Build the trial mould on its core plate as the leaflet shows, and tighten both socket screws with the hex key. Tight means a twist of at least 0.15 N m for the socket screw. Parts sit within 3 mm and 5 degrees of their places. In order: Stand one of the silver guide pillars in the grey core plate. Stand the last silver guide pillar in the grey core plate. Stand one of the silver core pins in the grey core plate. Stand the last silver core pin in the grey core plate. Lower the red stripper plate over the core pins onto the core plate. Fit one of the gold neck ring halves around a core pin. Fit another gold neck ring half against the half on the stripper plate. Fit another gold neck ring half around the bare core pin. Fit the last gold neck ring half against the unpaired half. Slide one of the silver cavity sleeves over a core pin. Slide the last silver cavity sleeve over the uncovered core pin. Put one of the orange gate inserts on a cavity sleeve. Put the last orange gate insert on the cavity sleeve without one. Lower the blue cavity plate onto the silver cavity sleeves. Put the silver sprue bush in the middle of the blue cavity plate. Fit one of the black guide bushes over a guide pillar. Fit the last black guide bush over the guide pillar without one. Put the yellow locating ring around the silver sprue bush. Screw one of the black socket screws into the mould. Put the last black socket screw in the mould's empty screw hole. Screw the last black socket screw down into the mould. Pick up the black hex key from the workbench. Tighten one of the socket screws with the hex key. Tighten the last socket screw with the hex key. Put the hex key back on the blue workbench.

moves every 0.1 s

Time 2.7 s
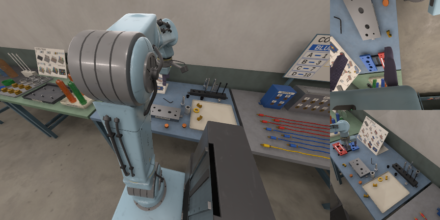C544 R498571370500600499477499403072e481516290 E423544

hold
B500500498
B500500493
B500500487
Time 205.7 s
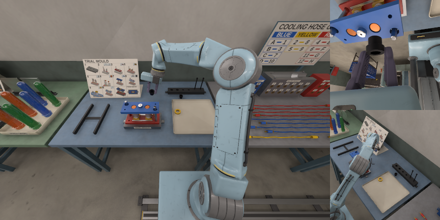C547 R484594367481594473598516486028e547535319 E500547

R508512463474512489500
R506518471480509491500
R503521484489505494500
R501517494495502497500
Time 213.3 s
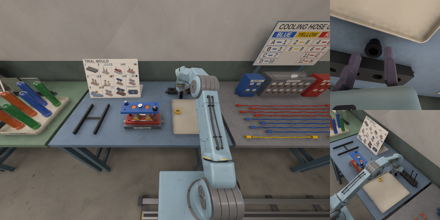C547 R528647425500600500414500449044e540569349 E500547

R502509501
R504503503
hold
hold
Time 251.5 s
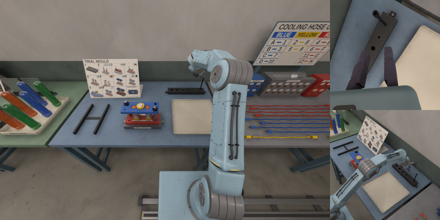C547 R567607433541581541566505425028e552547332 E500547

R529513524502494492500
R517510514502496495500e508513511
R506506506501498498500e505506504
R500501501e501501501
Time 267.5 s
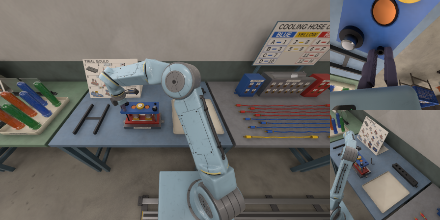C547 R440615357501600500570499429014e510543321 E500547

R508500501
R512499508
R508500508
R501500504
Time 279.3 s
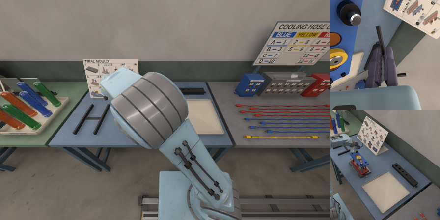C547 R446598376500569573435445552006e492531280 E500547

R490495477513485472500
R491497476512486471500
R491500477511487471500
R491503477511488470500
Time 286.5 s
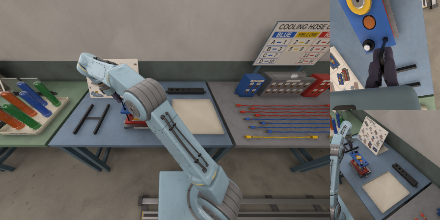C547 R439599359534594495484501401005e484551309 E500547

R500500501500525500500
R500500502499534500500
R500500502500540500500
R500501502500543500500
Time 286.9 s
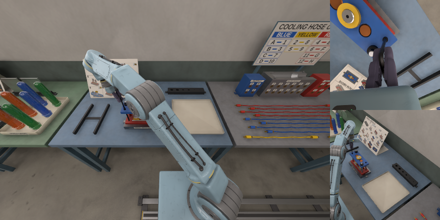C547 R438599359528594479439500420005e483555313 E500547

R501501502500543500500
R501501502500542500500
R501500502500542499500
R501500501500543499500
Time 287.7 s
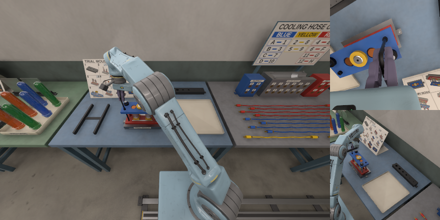C547 R439599361493594467403501524005e490547311 E500547

R501500500500518500500
R501500500500518501500
R500500500500518500500
R501500500500518500500
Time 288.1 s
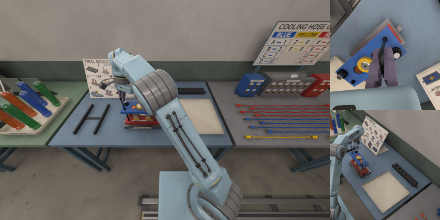C547 R440599361484594470414501550005e491543307 E500547

R501500500500518500500
R500500500500518500500
R500500500500518500500e499494488
R501500500500518501500
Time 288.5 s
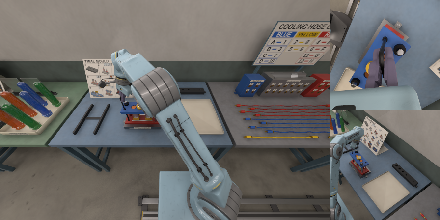C547 R440599361477594476431501572005e492540302 E500547

R501500500500518501500
R500500500500518500500
R500500499500518500500
R500500500500518500500
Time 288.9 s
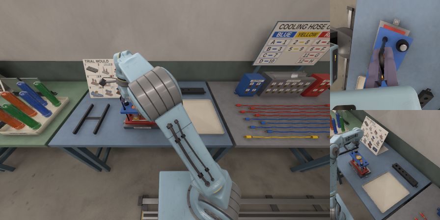C547 R440599361471594484453500588005e492537297 E500547

R500500500500518500500
R501500500500518501500
R501500500500518501500
R500500500500518500500
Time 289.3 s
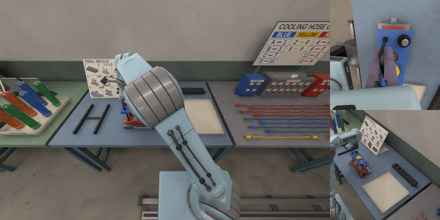C547 R441599360467594493479500598005e492535292 E500547

R500500500500518500500
R500500500500518500500e495498486
R500500500500518500500
R500500500500518500500
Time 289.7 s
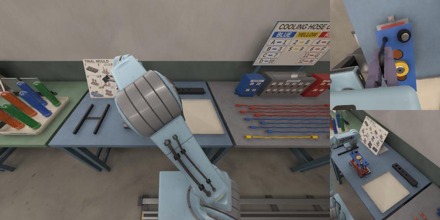C547 R441599360467594502507501600005e490534286 E500547

R500500500500518501500
R500500499501519501500
R500500499501519500500
R500500500500518500500
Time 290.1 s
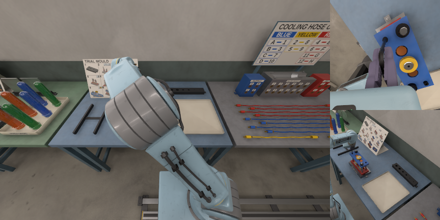C547 R441599360469594511534500594005e488534280 E500547

R500500500500518500500
R500500500500518501500
R500500500500518501500
R500500500500518500500
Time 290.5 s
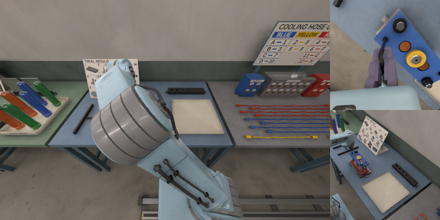C547 R441599359472594519558501581005e485535275 E500547

R500501499501517500500
R500500500501511500500
hold
hold
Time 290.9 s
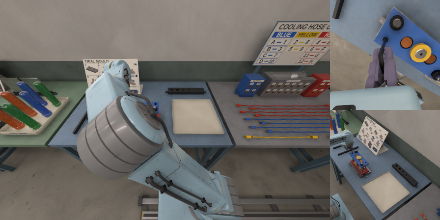C547 R441599359476594524571500570005e482536272 E500547

R500500501500496500500
R500500501500493500500
R500500501501495500500
hold
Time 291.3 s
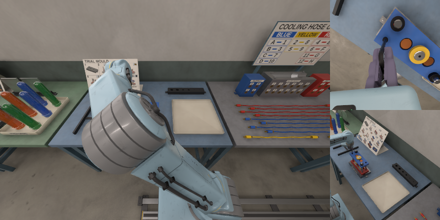C547 R441599359475594522566500575005e483536273 E500547

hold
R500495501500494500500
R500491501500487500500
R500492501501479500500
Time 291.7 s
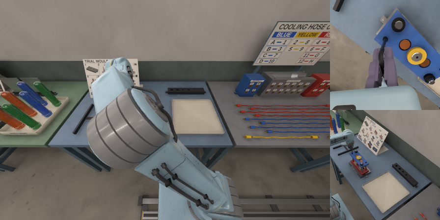C547 R441597359473594520559500581005e485534275 E500547

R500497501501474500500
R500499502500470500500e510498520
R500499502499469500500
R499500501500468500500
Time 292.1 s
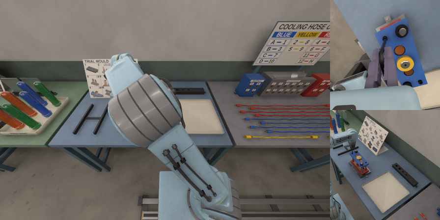C547 R441596360467594507519500598006e490533283 E500547

R499500501500469500500
R499500501500469500500
R499500501500469500500
R499500501500469500500
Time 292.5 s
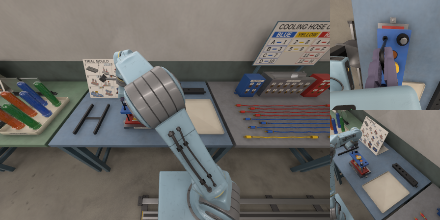C547 R441596360468594491471500596006e493535293 E500547

R499500501500469500500
R499500501500469500500
R498500500500468500500
R498501500500469499500
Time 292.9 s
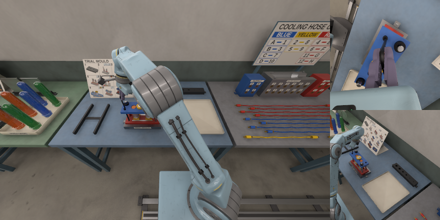C547 R440596361476594477430500571005e493539302 E500547

R499501500500469499500
R499500500500468500500
R498500500500468500500
R498501499500469500500
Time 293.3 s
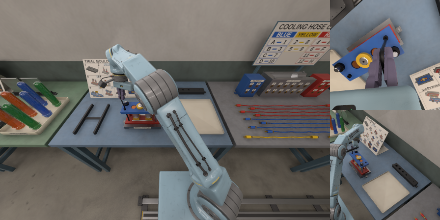C547 R440596361490594468405500531005e491545310 E500547

R498501499500469500500
R499500499500469500500
R499500499500468500500
R499500499500468500500
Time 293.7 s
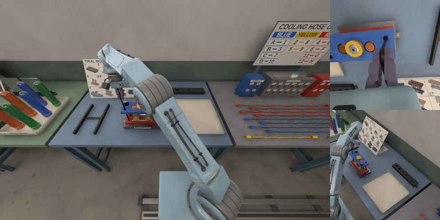C547 R439596360506594467401500483005e489551315 E500547

R499501499500469500500
R499501499500470500500
R499500499500471500500
R499500499500474500500
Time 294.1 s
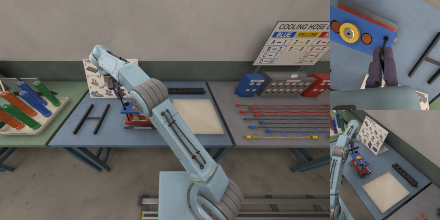C547 R439596360520594472419500441005e485555316 E500547

R499500498500477500500
R500500499501486500500
hold
R500500500500499500500
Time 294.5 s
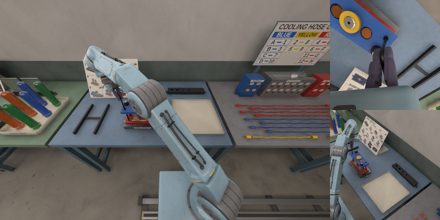C547 R439596360526594478434500425005e484555314 E500547

hold
hold
R501502500500501499500
R501505499500501498500
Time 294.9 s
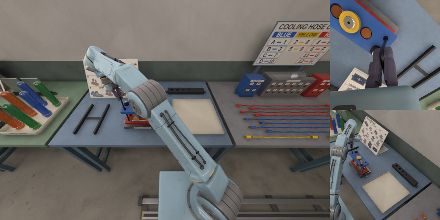C547 R439596360526594478434500425005e484555314 E500547

R500507499
R500509500
R500511500499500499500
R500512500
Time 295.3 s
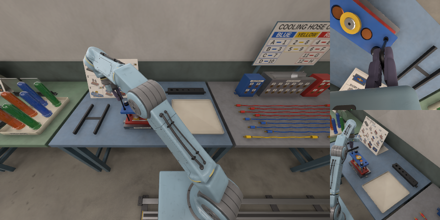C547 R439597359527594478434502425006e484555314 E500547

R499512501
hold
hold
R500506501498500498500
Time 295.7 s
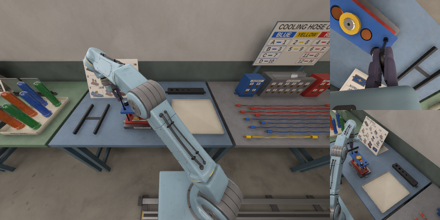C547 R439597359527594478434502425006e484555314 E500547

R500504501496500497500
hold
R501506501
R501508500
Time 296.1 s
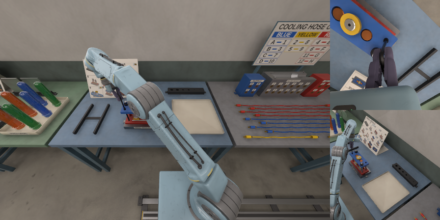C547 R439597359529593475434501425005e482558316 E500547

R500510500
hold
hold
hold
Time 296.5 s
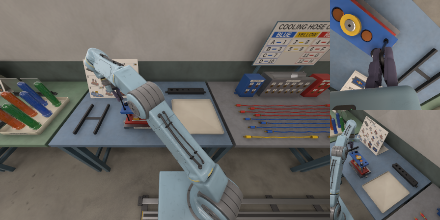C547 R439598359529592476434501425006e482558315 E500547

R500506501498500499500
R500504501498500498500
hold
R500506500499500499500
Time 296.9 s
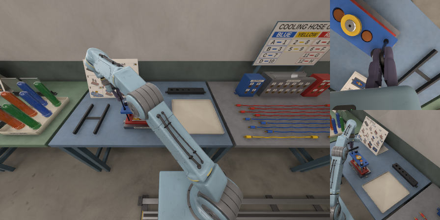C547 R439597359530592474434501425005e482559316 E500547

R500508501
R500509501
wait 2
R500506501499500498500
R500504501498500498500
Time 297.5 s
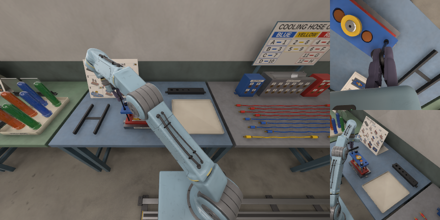C547 R439598359531591474434501425005e481560316 E500547

hold
R500506500
R499506501
R500504500
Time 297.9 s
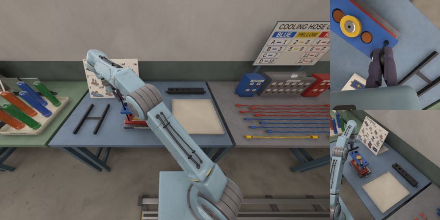C547 R439599359532591472434500425005e481560317 E500547

hold
hold
R499503501499501499500
R499502501499500499500
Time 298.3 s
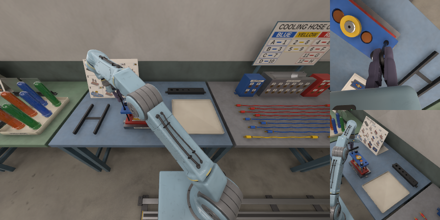C547 R439599359532590472434500425005e481561317 E500547

R500501500500494499500
R500502500500491500500
R500502501500504500500
R500502501500519500500
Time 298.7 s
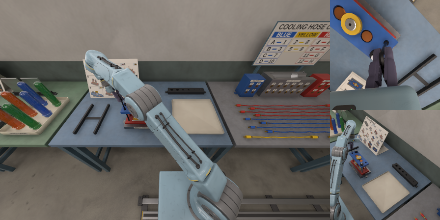C547 R439599359533590473436501423005e481561317 E500547

R500503501500510500500
R500503500500495499500
R500504500500493499500
hold
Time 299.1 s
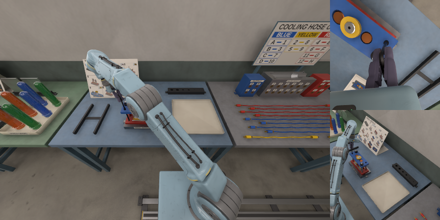C547 R439599359532590472433501426005e481561317 E500547

hold
R500503501499500499500
R500501501498499499500
R500501500499492499500
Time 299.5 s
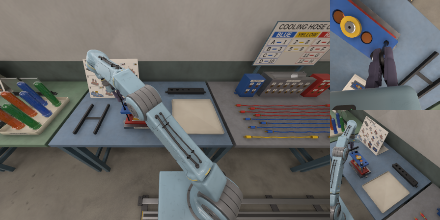C547 R439599359533590471434500425005e480562317 E500547

R500501500500489500500
R500502500500505500500
R500502501500522500500
R500502501500512500500
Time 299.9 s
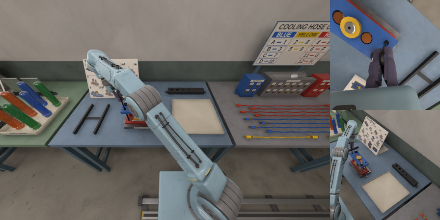C547 R439599359531590469429500430005e481562318 E500547

R500503500500495499500
R500504500500492499500
R500504500499496500500
R500504501
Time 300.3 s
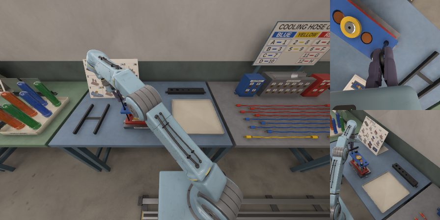C547 R439599359533590471433500425005e480562317 E500547

hold
hold
R500503500
R500502500
R500501500500501499500
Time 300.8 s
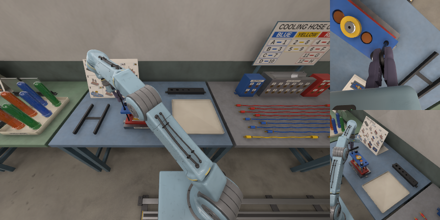C547 R439599359533590471433500425005e480562317 E500547

hold
hold
R500501501499512500500
R500501501499523500500
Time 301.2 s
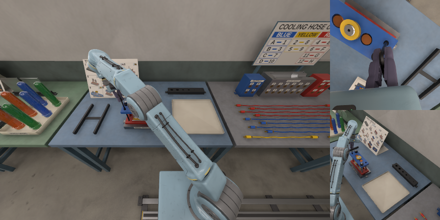C547 R439599359529590467425500434005e481563318 E500547

R501501501500523500500
R500501501500521499500
R500501501499520499500
R501501501499520500500
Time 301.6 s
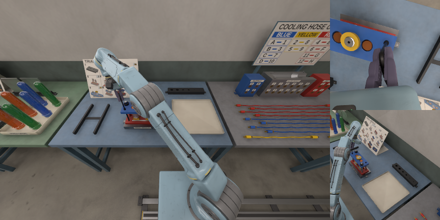C547 R439599360518590460409500459006e483561319 E500547

R501501500500520500500e502490495
R500501501499519499500
R500501500499514499500
R501501501499510500500
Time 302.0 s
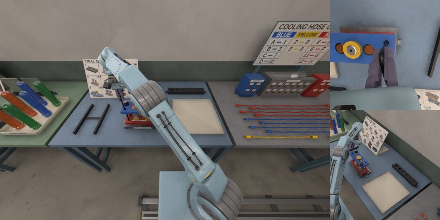C547 R439599360509590457402501480006e484558317 E500547

R501501500499509500500
R500500500500499500500
hold
hold
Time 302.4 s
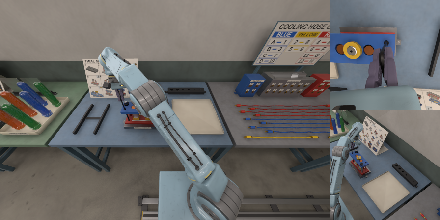C547 R439599360509590457402501480005e484558317 E500547

hold
hold
R500500501500507500500
R500500501500515500500
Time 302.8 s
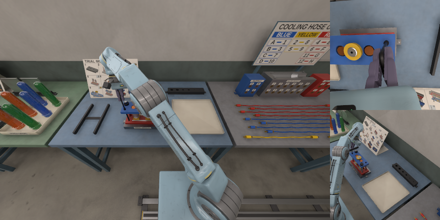C547 R439599360506590457401501487006e485557317 E500547

R500500501500518500500
R500500501500517500500
R500500500500511500500
hold
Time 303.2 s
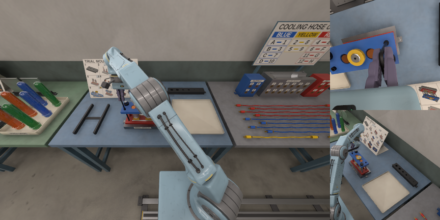C547 R439599360499590457400501504006e486554314 E500547

hold
R500500501499496501500
R500500500499490501500
R500500500500492500500
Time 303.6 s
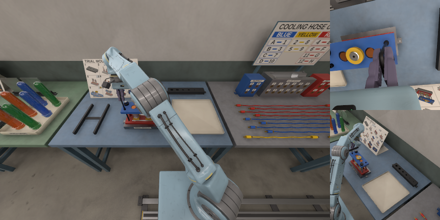C547 R439599360502590456400501496006e486555316 E500547

hold
R500500500500499500500
hold
hold
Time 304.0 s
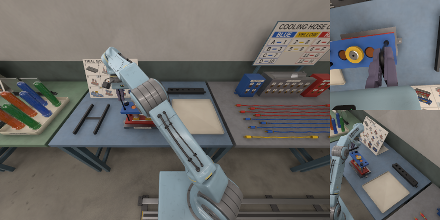C547 R439599360503590456400501494005e486555316 E500547

R501489500
R504478501
R518471504500502500500
R531471508500504500500
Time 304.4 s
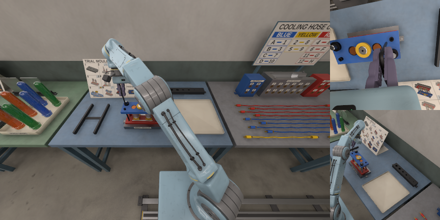C547 R445589361503590456400501496005e489554317 E500547

R544475511500506501500
R551486512500507501500
R554496513500507500500
R553504514500507499500e522483495
